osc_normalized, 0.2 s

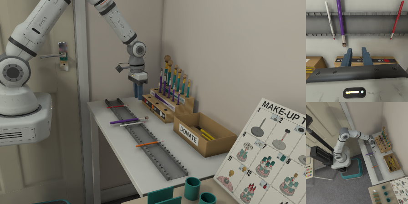R 561 80 112, 6 -1 -100, -21 98 -2, 26. Camera 259 -1057 522, 29 89 -35, 95 -30 4

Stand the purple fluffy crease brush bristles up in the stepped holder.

[-0.086, -0.092, -0.046, -0.049, 0.219, -0.035, 0.52]
